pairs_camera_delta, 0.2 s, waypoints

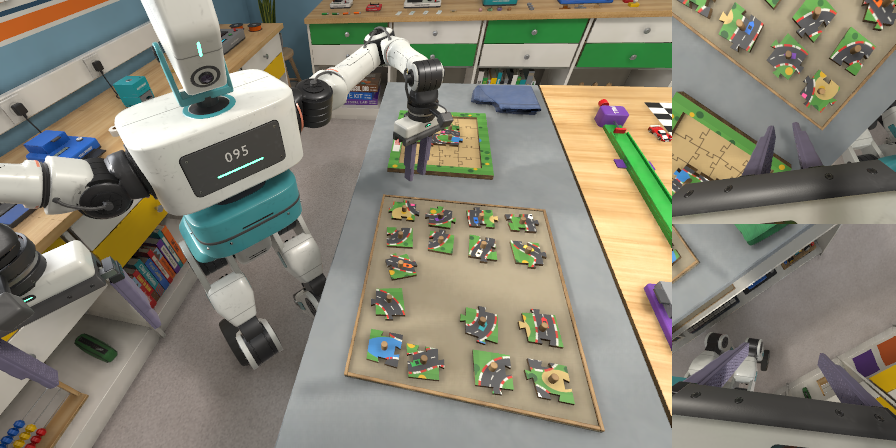R -331 174 476, 8 70 71, -81 46 -37, 128. L 214 -139 902, 8 69 72, -84 43 -32, 32. Base. Camera 628, -8 -70 -71

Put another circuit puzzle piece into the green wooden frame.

R: position x=+1 y=+0 z=+0 rotation rx=+0.0 ry=+0.0 rz=+0.0 | L: position x=-35 y=+72 z=-52 rotation rx=-2.5 ry=-18.9 rz=-19.5 | base forward=-1 left=+0 turn_left=+0.0
